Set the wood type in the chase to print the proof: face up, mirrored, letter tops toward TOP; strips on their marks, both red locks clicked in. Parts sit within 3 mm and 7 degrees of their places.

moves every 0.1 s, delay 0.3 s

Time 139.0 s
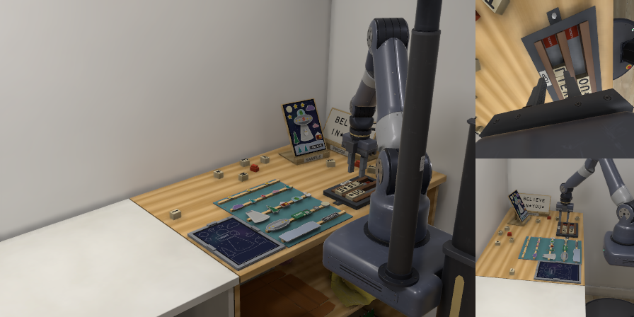C523 R598697680498600501556502417037e601575624

R450500538503531507500
R450500538502531507500
R449500539502532508500
R450500539502532508500
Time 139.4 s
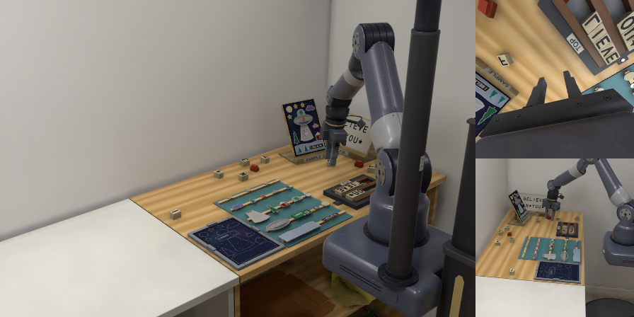C523 R577693695493599507517508402037e593579627

R450499538501531509500
R450499538500531510500
R451500538500530510500
R454504536500527509500
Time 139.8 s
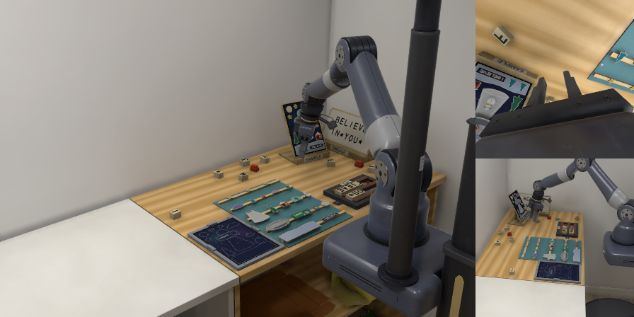C523 R555693713487598515469510406037e583589634

R460510532500523508500
R473516522500515506500
R487518511501506503500
R497511505501502501500
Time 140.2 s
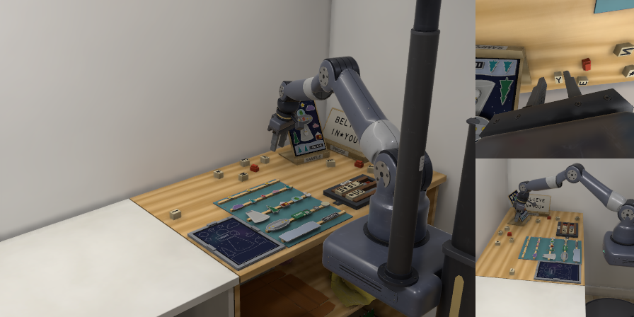C523 R534694729481596521432503427037e574605642

hold
R501500500
hold
hold
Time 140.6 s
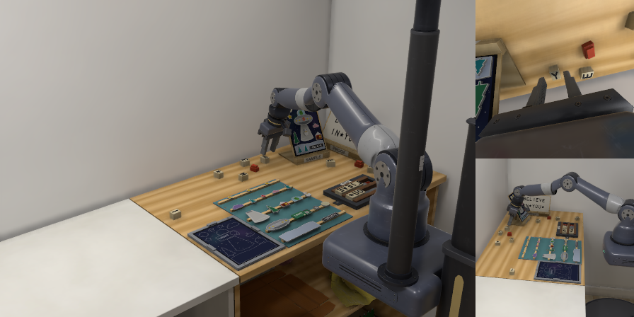C523 R529700734480595523425500434037e570617645

R499504501
R497510503
R496516503
R496518503
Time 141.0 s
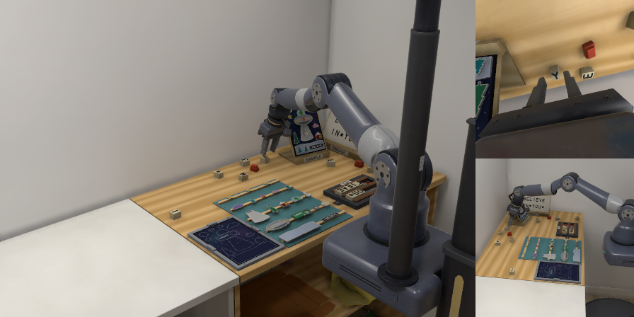C523 R529701734480595524425500434037e570618645

R497516503
R498511503
R499505501
hold
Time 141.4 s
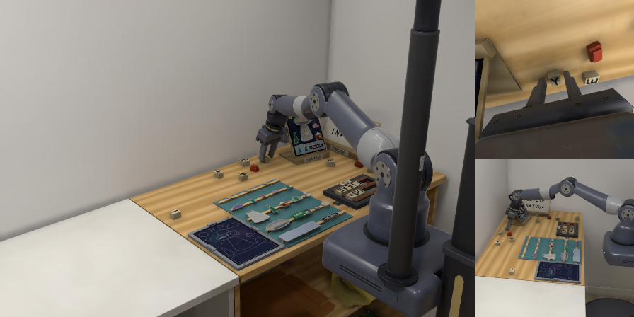C523 R527708736480595523425500434037e569625647

hold
hold
R500499499500500500479
hold
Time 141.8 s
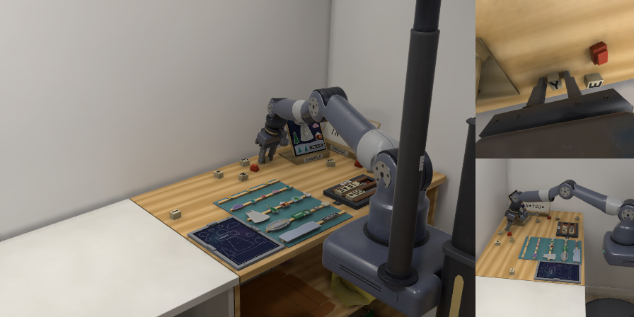C523 R526710736480595523425500434037e568628648

hold
hold
hold
hold
hold
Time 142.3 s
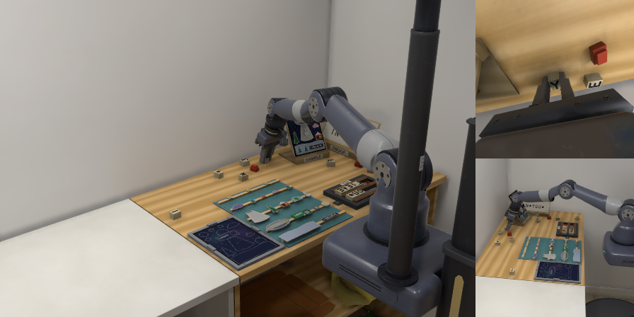C523 R526710736480595523425500434021e568629648

hold
R503489497
R507477494500498500500
R514463488500493498500
R521459481499486496500
R528469477499474493500
R533486476498464491500
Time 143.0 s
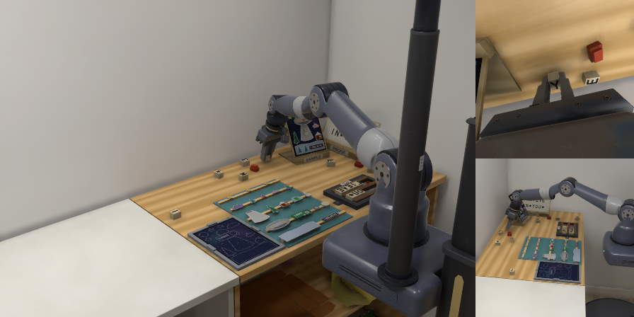C523 R527705735480595523425500433021e569623647

R534497476497460491500
R534499477497459493500
R533499477497459495500
R534499477497458496500
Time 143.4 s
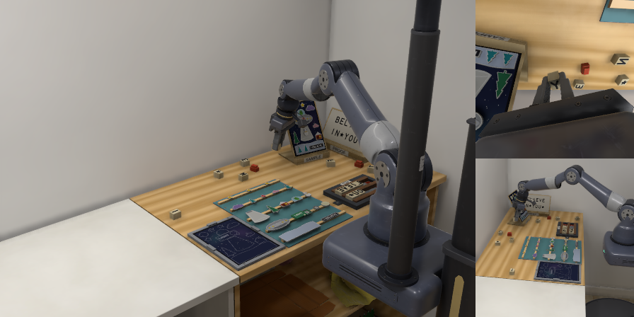C523 R538694726482597515454505411021e575606643

R533499477496458497500
R533499477495457498500
R533499477495458500500
R533499477495459502500
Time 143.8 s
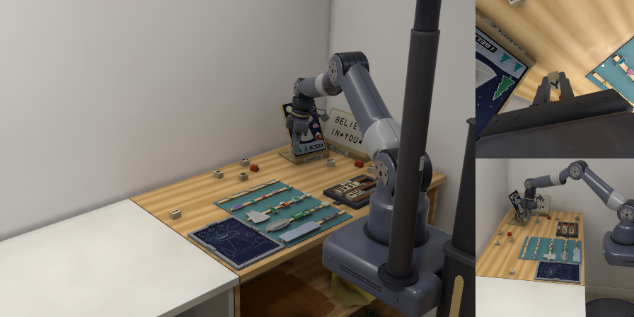C523 R553693716486599500514502401021e581601642

R533499477494459503500
R532500476494459505500
R531505476494461506500
R528512476494465506500
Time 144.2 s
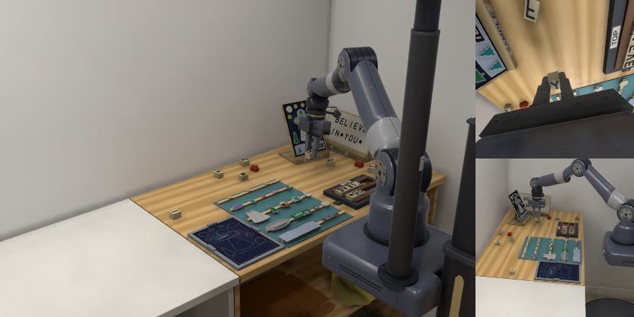C523 R567693707491599486570496428021e587597641

R518520480495476504500
R508524485497488503500
R503523489499496501500
R501519492
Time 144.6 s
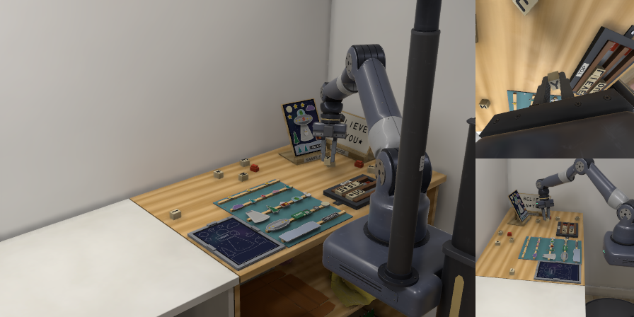C523 R580696697495596472597498478021e592596641

R500515495
R500511499
R500509500
R500506499
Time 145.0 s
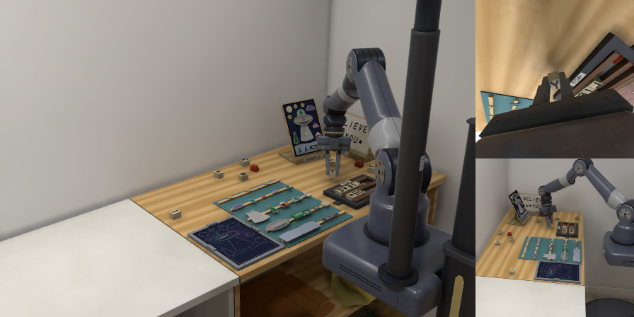C523 R582706692496595469599500488021e592599643

R500503499
hold
hold
R500500499500500500515
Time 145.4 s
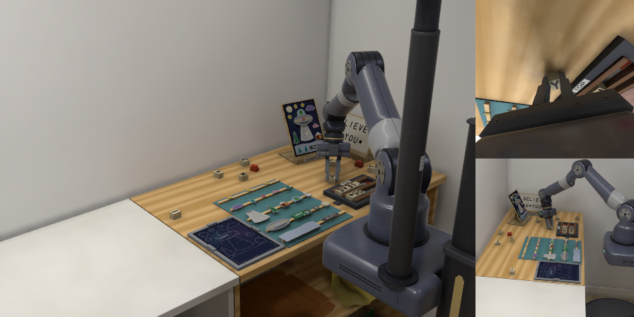C523 R582710691496595469599500488021e592601644

hold
hold
hold
hold
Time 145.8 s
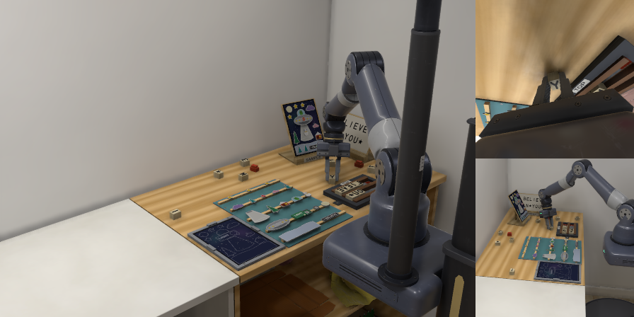C523 R582710691497595469599500488025e592602644

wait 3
R501489503
R501477507501501500500
R502465509502510497500
R502462508503520494500
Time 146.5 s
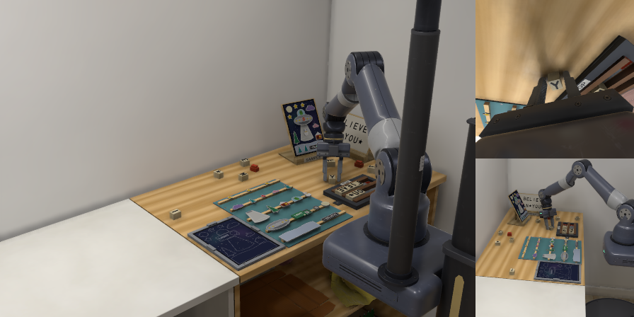C523 R582710691497595469599500488036e592602644

R501470505505531491500
R500485499506538489500
R500494496507541490500
R500497495507542491500
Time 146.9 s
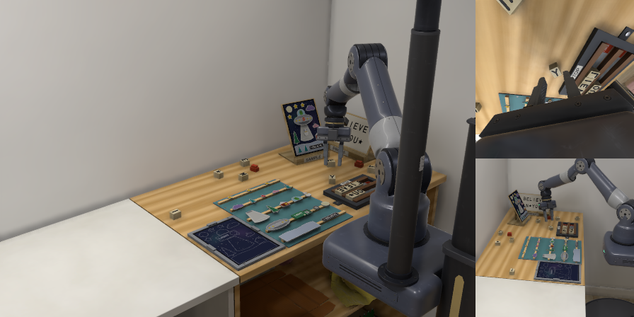C523 R583695695496597475592493461036e593593639

R500499494507543492500
R500501494508544493500
R500504494508544495500
R500508494508541497500
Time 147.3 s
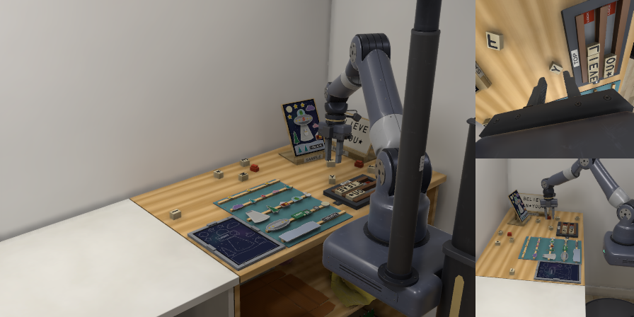C523 R583694694498599486557489418036e593587635

R500513496506529498500
R500516497503518499500
R501511498501508500500
R501503499
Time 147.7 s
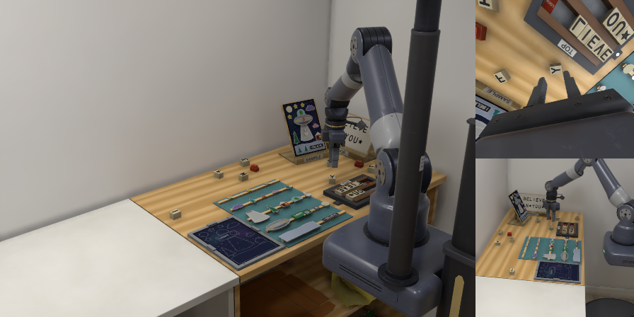C523 R582696692499600498499498400036e592582630

hold
hold
R501507498
R501515497
